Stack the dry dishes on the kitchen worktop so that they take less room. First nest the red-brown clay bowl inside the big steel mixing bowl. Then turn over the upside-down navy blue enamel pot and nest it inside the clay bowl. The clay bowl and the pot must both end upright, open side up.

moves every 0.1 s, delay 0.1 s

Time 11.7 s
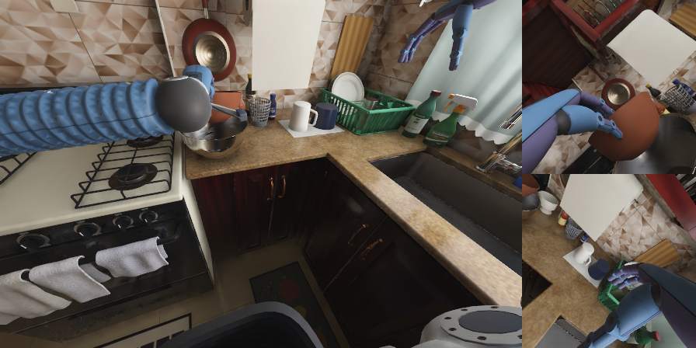C540 R616514393500600500467500595116t515473639i523611642m506611642r489611637e682524283 L465544379488566574511575435006t514465644i523443643m505446643r490442639e355543298

Lt506461491m500511493
L501497500
L501497501503500501500
hold
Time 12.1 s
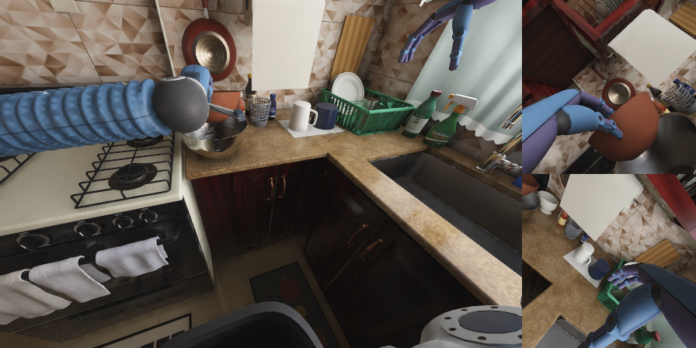C540 R616514393500600500467500595116t515473639i523611642m506611642r489611637e682524283 L464544379488566574510575435006t515465643i523443643m506446643r490442639e354544298

L502502500e497500498
L503514499e497507499
L503525499e498515500
L503533499e500520501
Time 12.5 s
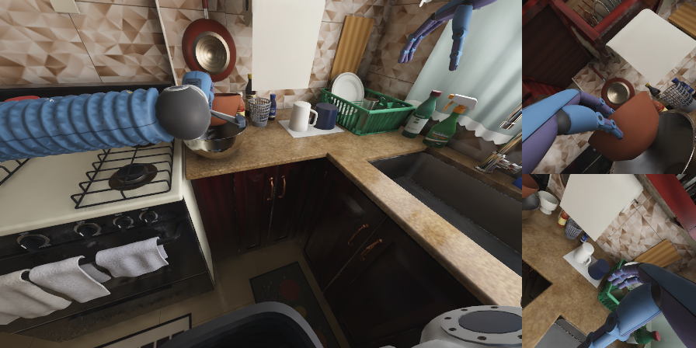C540 R616514393500600500467500595116t515473639i523611642m506611642r489611637e682524284 L465548379488566574510575435006t515465643i523443643m506446643r490442639e354544298

L503533499e498520500
L503531499e499521500
L502526500e498518499
L501519500e497514498
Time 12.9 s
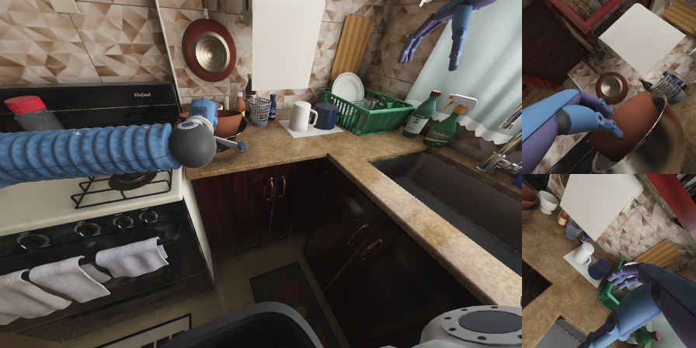C540 R616514393500600500467500595116t515473639i523611642m506611642r489611637e682524283 L466564378488566574510575435006t515465643i523442643m506446643r490442639e354553298

L501514500502500500500e498509498
L501509500499500500500
L501504501496500500500
L501500501493500499500
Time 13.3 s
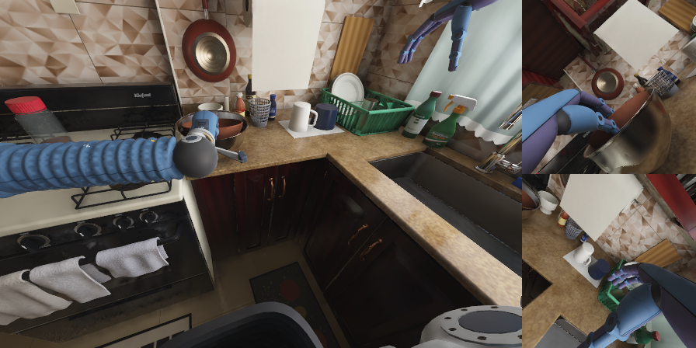C540 R616514393500600500467500595116t515473639i523611642m506611642r489611637e682524284 L466570378488569572511573432006t515465643i523442643m506446643r490442639e354558298

L501499501492500499500
L501498501492500499500
L501498501492500499500e499494500
L500499501493500499500
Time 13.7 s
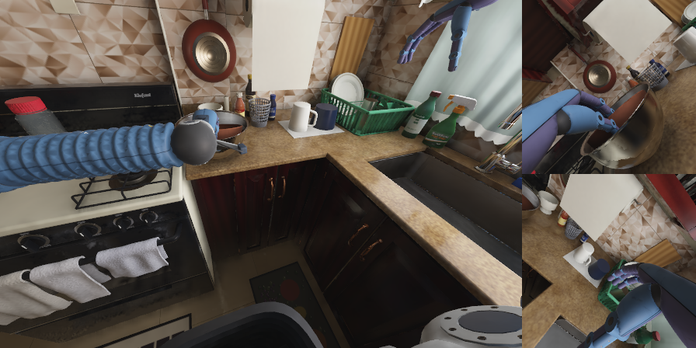C540 R616514393500600500467500595116t515473639i523611642m506611642r489611637e682524284 L466572378490579561512562422005t516464643i523443643m506446643r490443638e354557299

L500500501495500500500
L500500501497500500500
Lt503463492r499506497
hold
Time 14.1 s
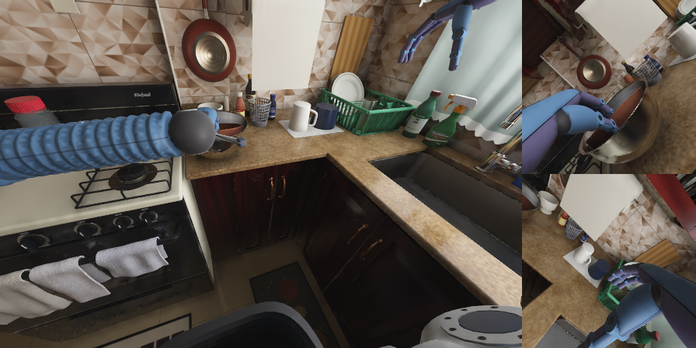C540 R616514393500600500467500595116t515473639i523611642m506611642r489611637e682524284 L466572378491583555513555418004t516464643i523444642m506446642r490444638e354555299

hold
L501497501502500501500
hold
L501498500
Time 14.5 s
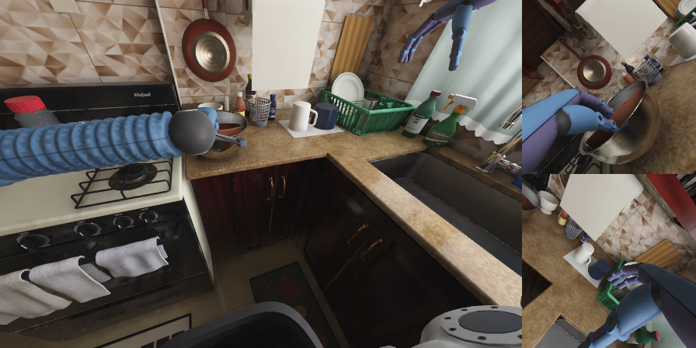C540 R616514393500600500467500595116t515473639i523611642m506611642r489611637e682524284 L466572378491583555513556418004t515464643i523444642m506446642r489444638e354555299

hold
L501497501502500501500
L501497501
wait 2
L500500501499500500500t503469494i497516493m500509495r500505498
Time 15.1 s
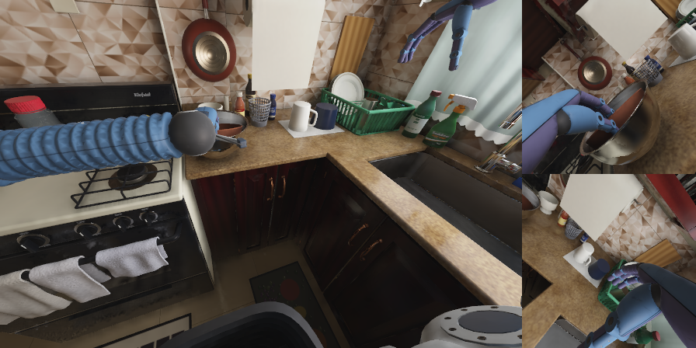C540 R616514393500600500467500595116t515473639i523611642m506611642r489611637e682524284 L466571378491582556512557419004t515464643i523444642m506446642r489444638e354555299

Lt501488499i499506498m500503498r500502499
Lt500501500i500499500m500499500r500499500
hold
Li500499500m500499500r500499500
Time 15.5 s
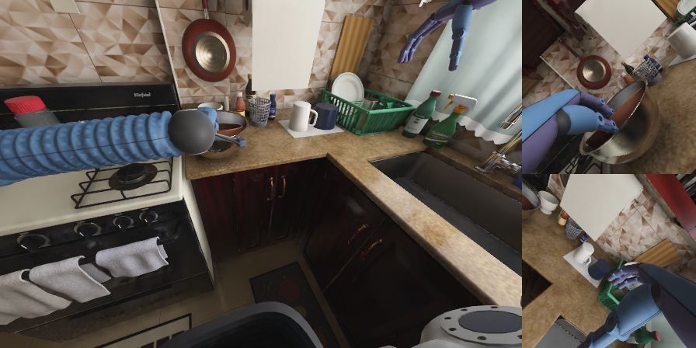C540 R616514393500600500467500595116t515473639i523611642m506611642r489611637e682524284 L466572378491583555512556418007t515467644i523443643m506445642r489443638e354555299

Lt501500500i500499500m500499500r500499500
L501500502t500502500i500497500m500497500r500497500
Lt500503501i500496500m500496500r500495499
Lt500503501i500497500m500498500r500497500
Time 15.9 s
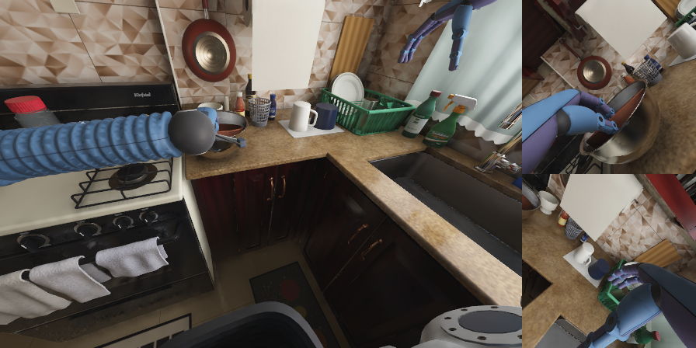C540 R616514393500600500467500595116t515473639i523611642m506611642r489611637e682524284 L466572378491583555512556418012t515469644i523440643m506443642r489441638e354555299

Lt500502500i500500499r500499500
L501500501i500502500m500502500r500502500
L501496502496500499500i500503500r500503500
L501491502493499498500i500503500r500503500
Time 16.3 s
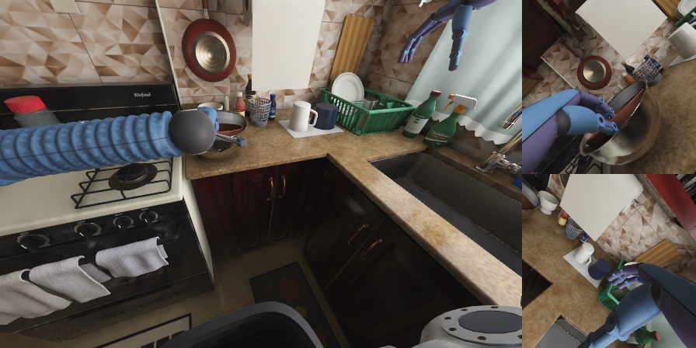C540 R616514393500600500467500595116t515473639i523611642m506611642r489611637e682524284 L466572378491583555512555418014t515470644i523440642m506443642r489439638e354555299

L500486502492499498500
L500485502492500499500i500501500
L499484505492500499500e500486500
L498484507491500499500t499498500
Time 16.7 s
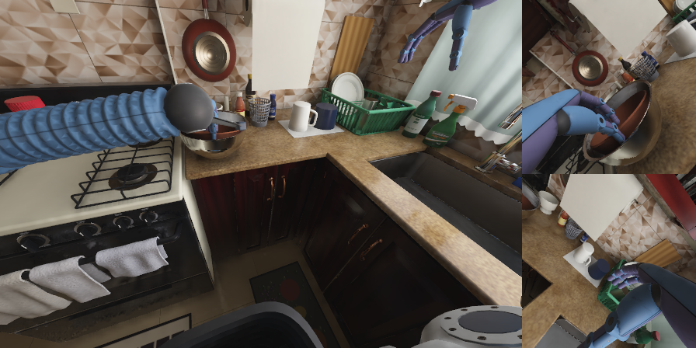C540 R616514393500600500467500595116t515473639i523611642m506611642r489611637e682524284 L466567378493589544514545412015t515473644i523442642m506443642r489442638e355552300

L497485509492500499500
L497488509493500499500t499497500
L498493507
Lt500496500
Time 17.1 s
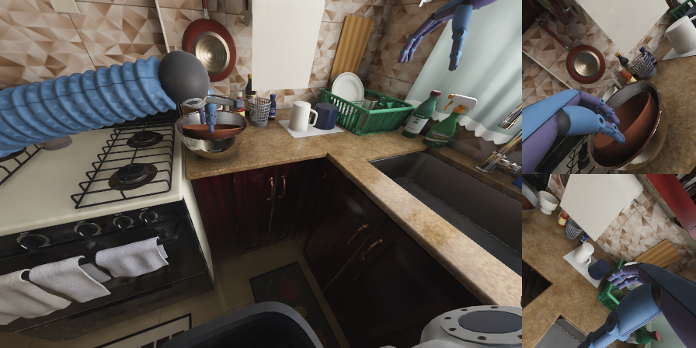C540 R616514393500600500467500595116t515473639i523611642m506611642r489611637e682524284 L464561380494594534515534407014t514472644i523442642m506443642r489442638e357547301

Lt501501500
Lt501504500
Lt500504500i500501500
hold
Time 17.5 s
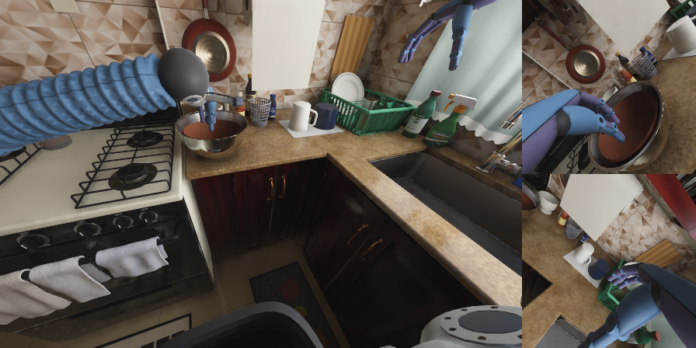C540 R616514393500600500467500595116t515473639i523611642m506611642r489611637e682524284 L464561380494594534515534407015t515472644i523442642m506443642r489442638e357547301

hold
L502500501
hold
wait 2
L503507501499499500500
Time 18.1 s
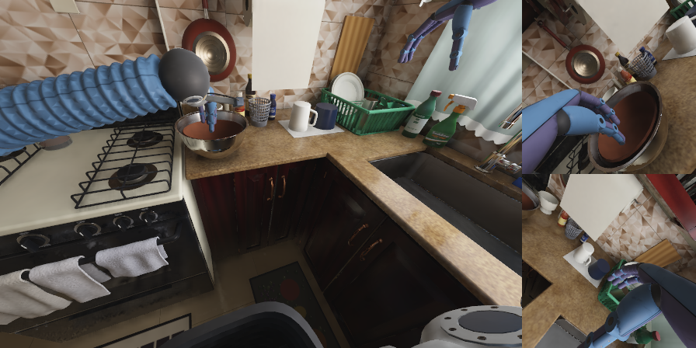C540 R616514393500600500467500595116t515473639i523611642m506611642r489611637e682524284 L464561380494594534515535407015t515474644i523443642m506443642r489442638e357547301

L505513500
L504514500500499500500
L502511501
L501509502e499502499
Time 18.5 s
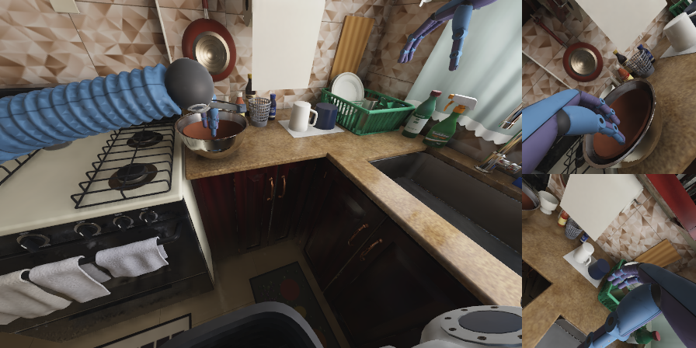C540 R616514393500600500467500595116t515473639i523611642m506611642r489611637e682524284 L466566380494594533516534407015t515474644i523443642m506443642r489442638e358549302

L501509502
L500509502
L500511503
L500509503
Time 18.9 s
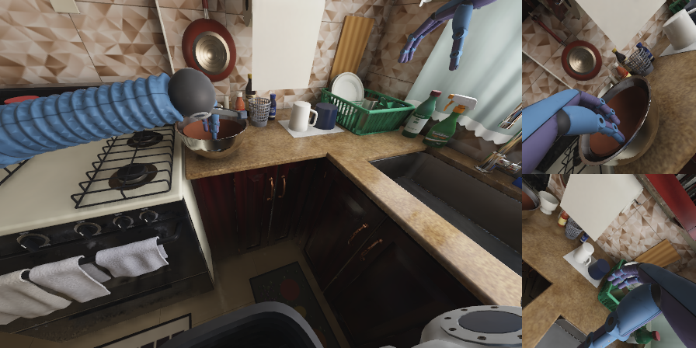C540 R616513393500600500467500595116t515473639i523611642m506611642r489611637e682524284 L466569380494594534516534407014t515472644i523443642m506443642r489442638e358551302

L500505503t501503500
L500494503
L500480501
L501467498t500502500e501480499
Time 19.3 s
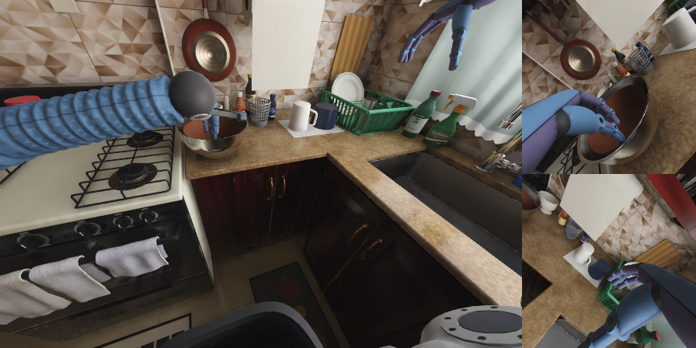C540 R616514393500600500467500595116t515473639i523611642m506611642r489611637e682524284 L466569381494594533516534407015t515473644i523443642m506443642r489442638e358551302

L501461495t499500500e501475498
L500458492e500476497
L500459490e500478497
L499465491e500479496
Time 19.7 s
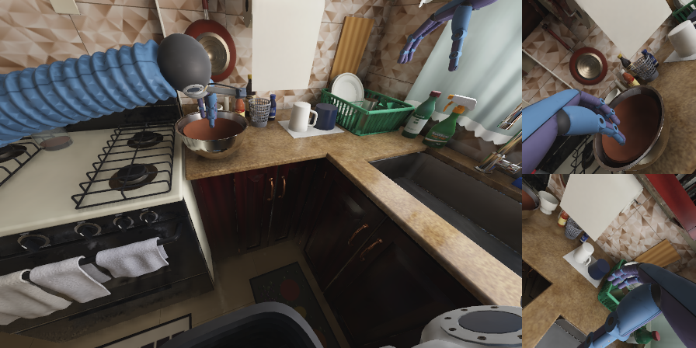C540 R616514393500600500467500595116t515473639i523611642m506611642r489611637e682524284 L465554378494594534516534407016t515474644i523443642m506443642r489442638e358542302

L500473494e500484497
L500485497
hold
hold
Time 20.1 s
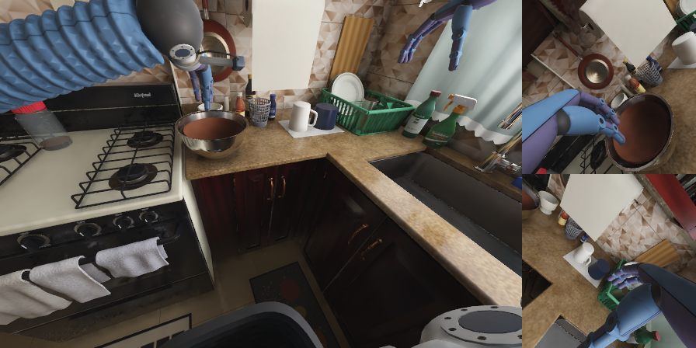C540 R616514393500600500467500595116t515473639i523611642m506611642r489611637e682524284 L465542375494594534516534407016t515474644i523443642m506443642r489442638e359535301

hold
hold
Rt500497499i500504498m500502499
Rt500490494i500512492m500508495r500505497
Rt500483489i500516489m500512491r500513492
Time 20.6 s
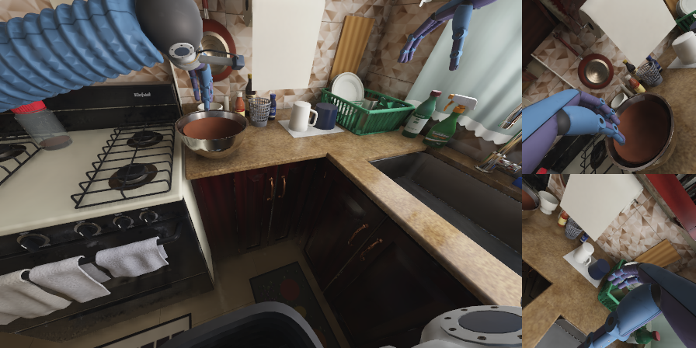C540 R616514393500600500467500595116t515471638i523613641m506612642r489612637e682524284 L465542375494594534516534407016t515474644i523443642m506443642r489442638e359535301

Rt500483487i500518487m500515489r500515489
Rt501488490i500514489m500516488r500517488
Rt500493493i500508494m500512491r500512491
Rm500507495r500508494
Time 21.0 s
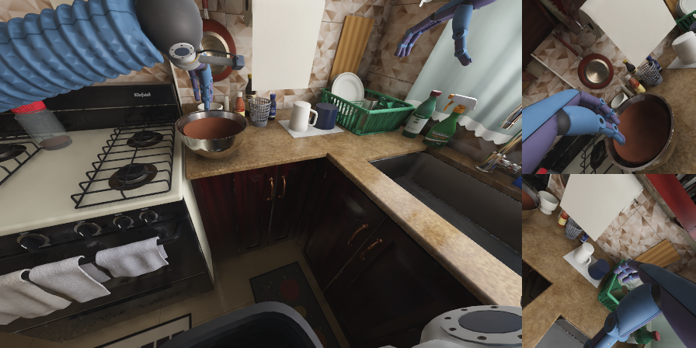C540 R616514393500600500467500595116t515452624i523633626m506631628r489630625e682524284 L465542375494594534516534407016t515474644i523443642m506443642r489442638e359535301

hold
R500501503t500501502i500498502m500499502r500498502
R498506512501500500500t500504505i500495505m500495505r500495504
R494512523502501501500i500494505r500495504
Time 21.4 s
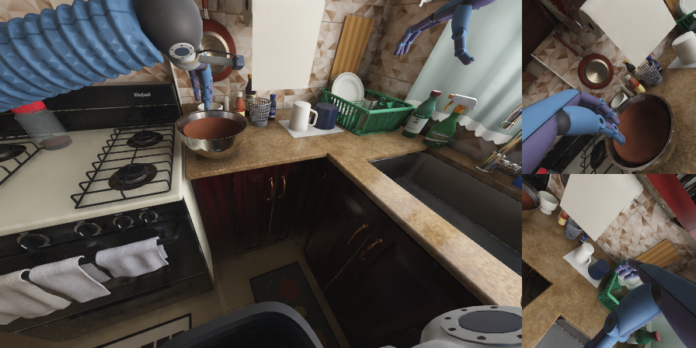C540 R616514394500600500467500595116t515451623i523634626m506634626r489634622e682524284 L465542375494594534516534407016t515474644i523443642m506443642r489442638e359535301

R490518535502501501500t500504504i500494504m500494504r500495504
R488522542503501501500t500505504i500494504m500494504r500495504
R487524545504501501500t500506504i500496502m500498501
R487524546505501502500t500500499i500500501m500500501r500499501
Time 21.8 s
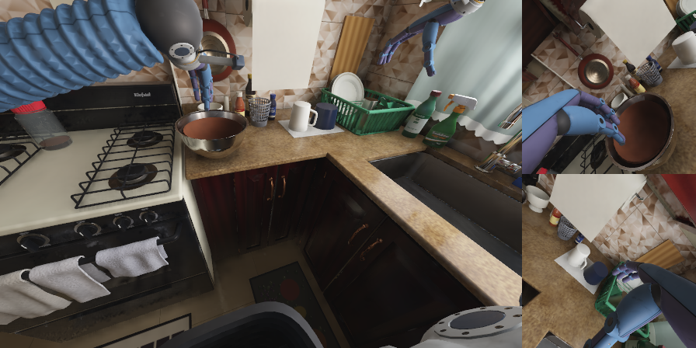C540 R611522409499600504469496595116t515457629i523626632m506626632r489627627e679517287 L465542375494594534516534407016t515474644i523443642m506443642r489442638e359535301

R487524547505502502500t500500501i500501500m500501500r500499501
R487524547505502502500t500507504i500494502m500496501
R486524546504501501500t500498499i500498501m500498501
R487524546504501501500t499500500m499500500
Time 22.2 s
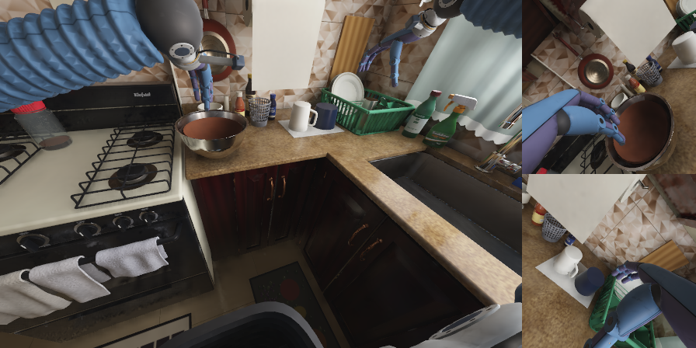C540 R605532428497600510471490595116t515461632i523623634m506625632r489626629e672508295 L465542375494594534516534407016t515474644i523443642m506443642r489442638e359535301

R487523546505501502500t500497499m500501501
R487524546505502502500
R487524546505502502500
R487524546505501502500t500499499m500499500
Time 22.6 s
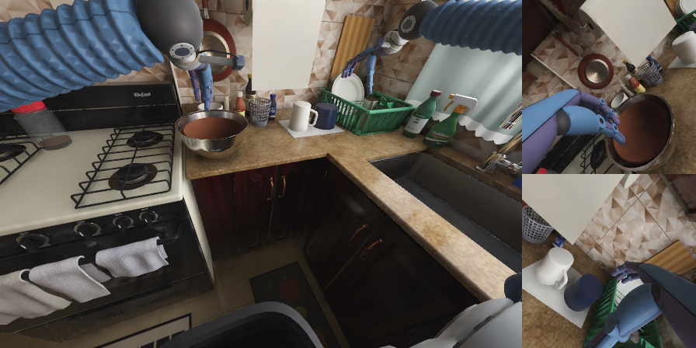C540 R599542448496599515473485595116t515460632i523624634m506626633r490626629e663502307 L465542375494594534516534407016t515474644i523443642m506443642r489442638e359535301

R487525545505501502500
R488526544505502501500
R490528541504502501500
R491528537504501501500
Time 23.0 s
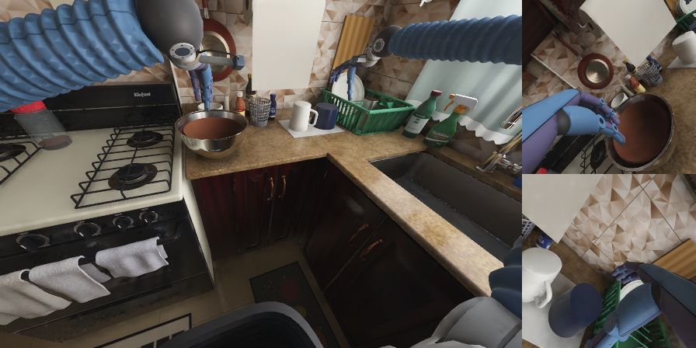C540 R593553467495598521475479595116t515458630i523624634m506625633r490626629e652500320 L465542375494594534516534407016t515474644i523443642m506443642r489442638e359535301

R494524529504501501500 L502499500
R497517519
R499508509502500501500
hold
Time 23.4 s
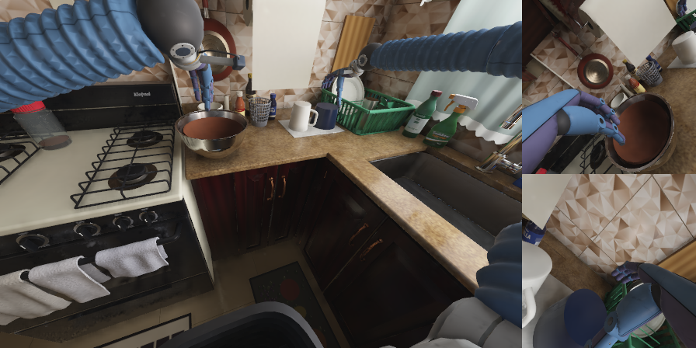C540 R590563478494597524476475594116t515458630i523624634m506625633r490626629e644503331 L465543375494594534516534407016t515474644i523443642m506443642r489442638e359535300

hold
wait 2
R501499500
R502498500
hold
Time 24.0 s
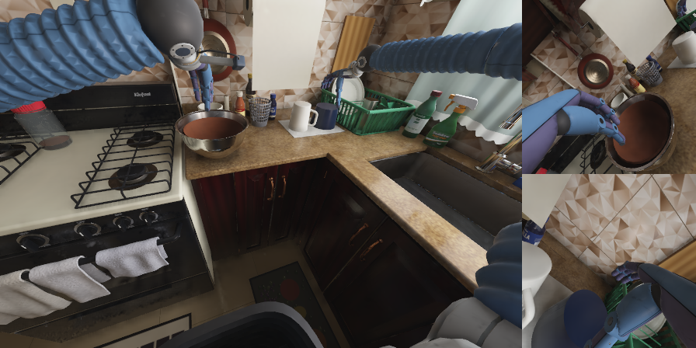C540 R590563478494597525476474594116t515458630i523624634m506625633r490626629e644503331 L465543375494594534516534407016t515474644i523443642m506443642r489442638e359535301

hold
R502499500
hold
hold
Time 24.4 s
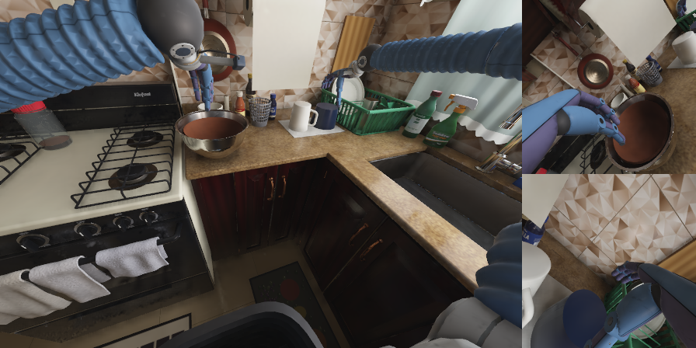C540 R591563478494597525476474594116t515458630i523624634m506625633r490626629e644503331 L465542375494594534516534407016t515474644i523443642m506443642r489442638e359535301

R501511499
R501523499
R501530499
R501530500t500502501i500499501m500499501r500498501
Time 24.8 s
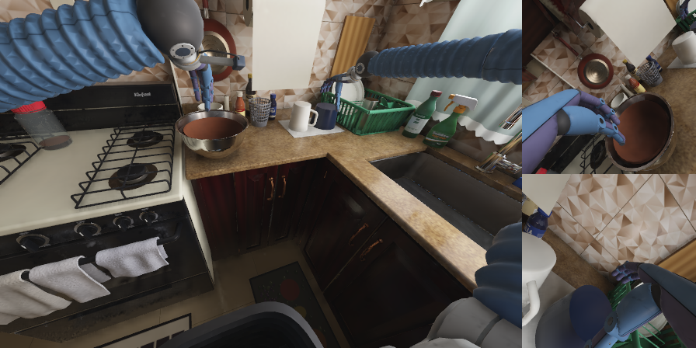C540 R591569478494597525476474594116t515458630i523624634m506625633r490626629e645504331 L465543375494594534516534407016t515474644i523443642m506443642r489442638e359535301

R501526500t500506503i500496503m500495503r500495503
R501521499t500507504i500496501m500498500
R501517499t500499500i500499501m500500501r500500501e496498503
R501515500t500500501i500499502m500499502r500499501e496498502
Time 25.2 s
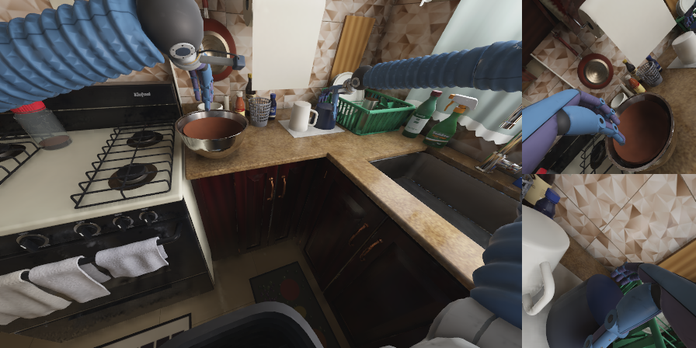C540 R590580478494597525476474594116t515464634i523621635m506622635r490621632e644506333 L465542375494594534516534407016t515474644i523443642m506443642r489442638e359535301

R501509500t500501501i500499500m500500501
Rt500514507i499490503m500494501
Rt500500499i500499500m500499500
Rt500502501i500498502m500497502
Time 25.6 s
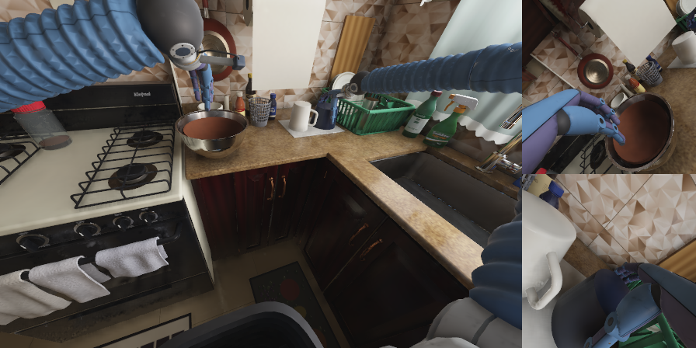C540 R590584478494597525476474594116t515470637i523616637m506619636r490621632e643507333 L465542375494594534516534407016t515474644i523443642m506443642r489442638e359535301

Rt500496498i500505499m500502500
Rt500501501i500499502m500498502r500496502
Ri500497503m500496503r500495503
Rt500504502i500495503
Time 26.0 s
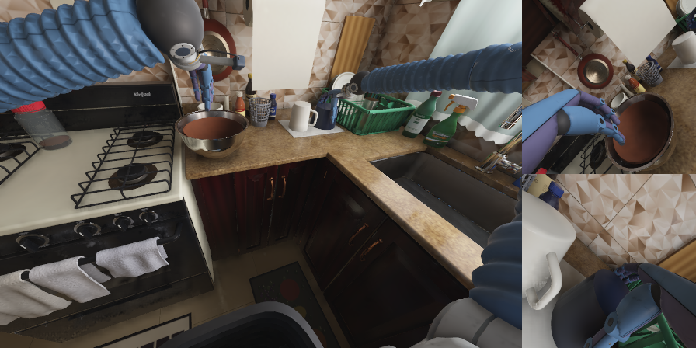C540 R590584478494597525476474594116t515467636i523618638m506619638r490619633e643507334 L465542375494594534516534407016t515474644i523443642m506443642r489442638e359535301

Rt500507503i500494503m500495503r500496503
Rt500508504i500494502m500495503r500495503
Rt500505502i500499500m500495502r500495502
Rt500498500m500494501r500494501
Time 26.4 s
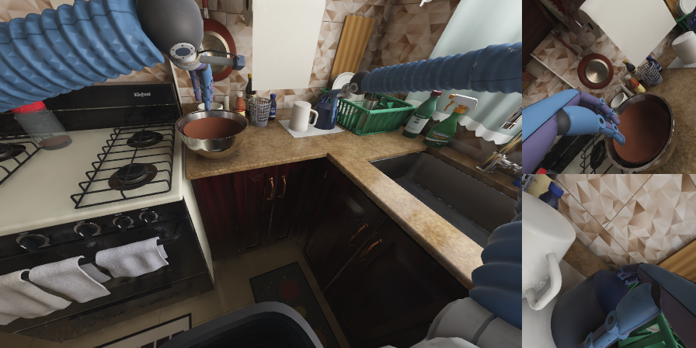C540 R590584478494597525476474594116t515473639i523613641m506612642r490613637e643507334 L465542375494594534516534407016t515474644i523443642m506443642r489442638e359535301

Rt500501500i500498500m500499500r500495500
Rt500514505i500489503m500495501
Rt500530508i499482504m500491501
Rt500538509i499477504m500487501r500494501
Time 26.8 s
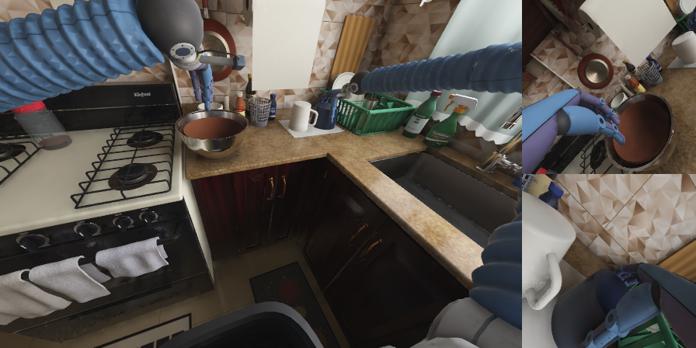C540 R590584478494597525476474594116t515475639i523612641m506612642r490607637e643507334 L465542375494594534516534407016t515474644i523443642m506443642r489442638e359535301

Rt500533506i499476503m500486500r500492501
R501494500t501535506i499474503m500482500
R501486500
R501474500i498477503m500484500
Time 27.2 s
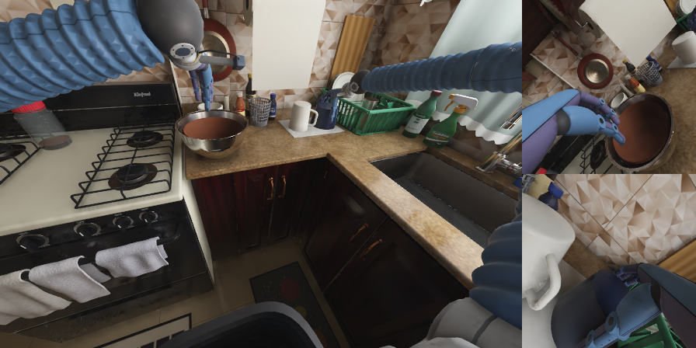C540 R590582478494597525476474594116t514477640i523608642m506609642r489605638e644506333 L465543375494594534516534407016t515474644i523443642m506443642r489442638e359535301

R501467500
R502461497
R503456494
R506455488
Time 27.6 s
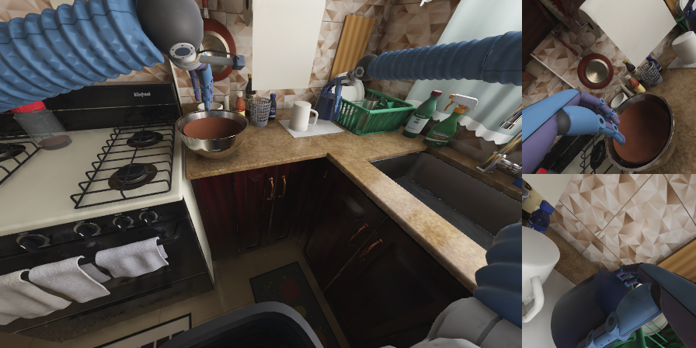C540 R591568477494597525476474594116t514477640i523608642m506609642r489605638e645504331 L465543375494594534516534407016t515474644i523443642m506443642r489442638e359535300

R510456481499500501500
R511461475497501504500
R510467472494503508500
R507476472492503512500
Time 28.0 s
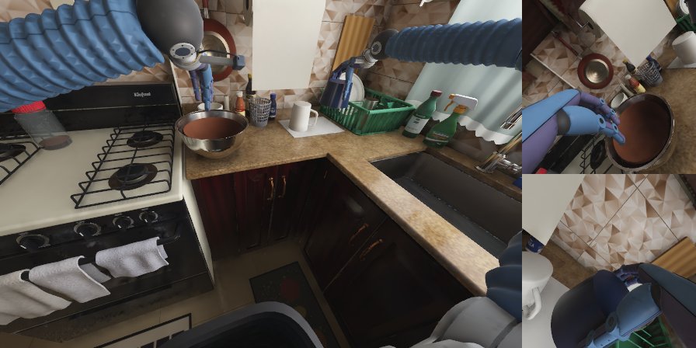C540 R594551469490597522479476595116t514477640i523608642m506609642r489605638e651501323 L465542375494594534516534407016t515474644i523443642m506443642r489442638e359535301

R505485474490503515500
R504490477489504516500
R504491478489504515500t503536507r501494500
R503492477490504515500
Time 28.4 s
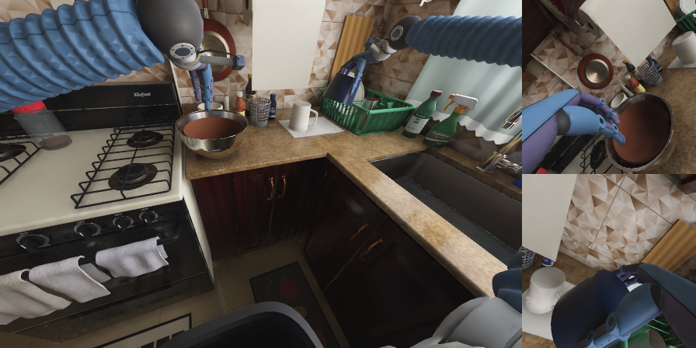C540 R594545457470595510488486598116t514477640i523608642m506609642r489605638e658505316 L465542375494594534516534407016t515474644i523443642m506443642r489442638e359535301

R502492477490504515500
R502493478489504516500
R501494479489504516500
R500495481489504515500
